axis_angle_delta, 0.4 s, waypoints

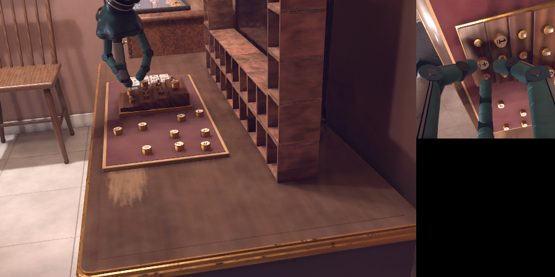R 338 -177 839, 7 -5 -100, -7 -100 4, 26, tips 0 -21 152, 18 10 152, -19 11 153. Base. Camera -482 -825 1143, 80 45 -41, 47 -88 -5

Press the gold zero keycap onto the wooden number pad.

position: -3.5 -1.5 1.1; rotation: -0.43 -0.16 0.89 40.1; gripper: 2.8; thumb: 0.0 -0.1 0.0; index: 0.1 0.1 0.0; middle: 0.0 0.0 0.0
base: 0.0 0.0 0.0
